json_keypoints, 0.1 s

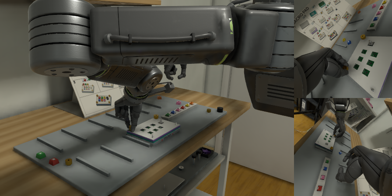R 441 -127 139, 0 0 -100, 34 94 0, 11, tips 15 23 90, 14 56 91, 6 36 62, -8 34 55, -18 33 50. L 430 116 49, 0 -1 -100, -90 44 0, 7, tips 10 -28 105, 21 -46 106, 6 -50 105, -8 -35 52, -19 -34 48. Base. Camera -41 673 361, 58 -76 -30, -79 -61 3
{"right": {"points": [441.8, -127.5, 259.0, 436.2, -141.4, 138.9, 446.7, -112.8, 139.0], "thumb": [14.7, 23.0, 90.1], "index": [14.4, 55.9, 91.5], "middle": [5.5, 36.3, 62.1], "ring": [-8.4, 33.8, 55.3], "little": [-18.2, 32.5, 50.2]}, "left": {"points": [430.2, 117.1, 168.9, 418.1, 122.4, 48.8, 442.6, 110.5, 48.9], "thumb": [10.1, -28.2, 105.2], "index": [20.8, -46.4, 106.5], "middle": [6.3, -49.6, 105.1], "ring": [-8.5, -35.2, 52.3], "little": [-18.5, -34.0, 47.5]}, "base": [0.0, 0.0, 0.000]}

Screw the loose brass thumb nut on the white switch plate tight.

{"right": {"points": [442.0, -127.5, 258.9, 436.4, -141.4, 138.9, 446.9, -112.7, 138.9], "thumb": [14.7, 23.1, 90.0], "index": [14.0, 56.6, 91.4], "middle": [5.5, 36.4, 61.8], "little": [-17.9, 32.7, 49.9]}, "left": {"points": [430.5, 117.6, 168.7, 421.7, 121.4, 48.7, 439.6, 112.6, 48.8], "thumb": [9.1, -33.6, 103.8], "index": [20.7, -41.9, 105.4], "middle": [7.5, -48.8, 104.1], "ring": [-8.5, -35.2, 51.9], "little": [-18.4, -34.0, 47.7]}, "base": [0.1, 0.1, 0.000]}
